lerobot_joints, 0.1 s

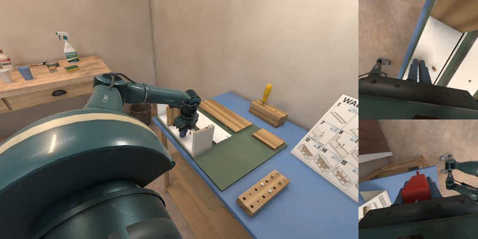R joints 81 58 -72 101 -93 101 -48, 462 -300 1013, 0 1 -100, -100 0 0, 42. L joints 69 77 -89 81 -103 74 108, 406 562 845, -5 19 -98, 98 17 -2, 6. Torso joints 412. Base. Head 58 36. Camera 77 74 1356, 43 69 -58, 84 -54 0
{"right_j1.pos": 80.6, "right_j2.pos": 58.2, "right_j3.pos": -71.6, "right_j4.pos": 101.0, "right_j5.pos": -92.7, "right_j6.pos": 100.6, "right_j7.pos": -48.2, "right_grip.pos": 38, "left_j1.pos": 68.7, "left_j2.pos": 76.8, "left_j3.pos": -89.2, "left_j4.pos": 81.3, "left_j5.pos": -102.7, "left_j6.pos": 73.6, "left_j7.pos": 108.1, "left_grip.pos": 6, "t1.pos": 412.2, "forward.pos": 0.0, "left.pos": 0.0, "turn_left.pos": 0.0, "pan.pos": 57.7, "tilt.pos": 35.7}

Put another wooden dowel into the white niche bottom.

{"right_j1.pos": 80.6, "right_j2.pos": 58.3, "right_j3.pos": -71.5, "right_j4.pos": 101.1, "right_j5.pos": -92.6, "right_j6.pos": 100.6, "right_j7.pos": -48.2, "right_grip.pos": 29, "left_j1.pos": 68.8, "left_j2.pos": 76.5, "left_j3.pos": -89.1, "left_j4.pos": 80.8, "left_j5.pos": -102.6, "left_j6.pos": 74.2, "left_j7.pos": 107.7, "left_grip.pos": 17, "t1.pos": 412.5, "forward.pos": 0.0, "left.pos": 0.1, "turn_left.pos": 0.0, "pan.pos": 57.6, "tilt.pos": 35.7}
